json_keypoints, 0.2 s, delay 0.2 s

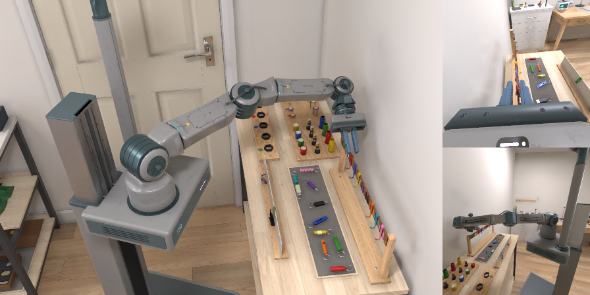R 627 343 210, 32 -80 -51, -93 -38 0, 14. Base. Camera 685 -926 1218, -30 73 -62, 94 32 -7
{"arm": {"points": [588.8, 438.5, 271.7, 643.3, 349.5, 210.1, 611.6, 336.6, 210.2]}, "base": [0.0, 0.0, 0.000]}

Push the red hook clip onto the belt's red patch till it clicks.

{"arm": {"points": [601.9, 401.9, 317.2, 644.1, 344.0, 219.4, 612.5, 331.1, 219.4]}, "base": [-0.1, 0.0, 0.000]}
